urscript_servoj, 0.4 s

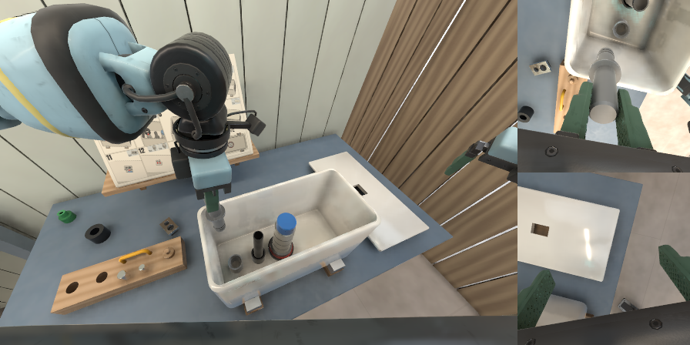R joints 146 86 -107 124 -100 99 79, 408 -473 330, 24 -24 -94, -70 -71 0, 110. L joints 130 25 -88 115 -71 98 21, 377 84 339, -5 12 -99, -94 -35 0, 25. Torso joints 428. Base. Head -1 47. Camera 182 -2 616, 68 -1 -73, -2 -100 0
servoj([2.5543, 1.5097, -1.8629, 2.1563, -1.7409, 1.7199, 1.3750]) # right
rq_move(0) # right
servoj([2.2749, 0.4409, -1.5409, 2.0073, -1.2323, 1.7159, 0.3699]) # left
rq_move(197) # left
set_torso([0.428])
set_base([0.000, 0.000, 0.0000])
set_head([-0.0170, 0.8214])

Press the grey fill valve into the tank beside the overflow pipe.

servoj([2.5481, 1.5102, -1.8690, 2.1557, -1.7448, 1.7127, 1.3751]) # right
servoj([2.1130, 0.4389, -1.6833, 2.0620, -1.4566, 1.5750, 0.3949]) # left
rq_move(254) # left
set_torso([0.429])
set_base([0.000, 0.000, 0.0001])
set_head([-0.0183, 0.8214])
